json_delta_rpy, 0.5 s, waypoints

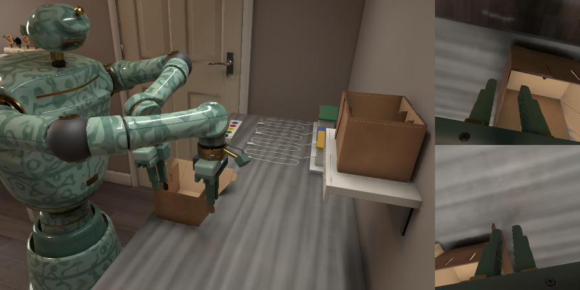R 635 -108 138, 1 -1 -100, -2 -100 1, 15. L 467 -77 130, 15 0 -99, 2 100 0, 30. Base. Camera 850 -725 606, -28 85 -44, 95 32 1

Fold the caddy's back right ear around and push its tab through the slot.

{"right": {"position": {"x": 0.7, "y": -0.7, "z": -5.8}, "grip": 0.16}, "left": {"position": {"x": 4.0, "y": -0.7, "z": -28.2}}}
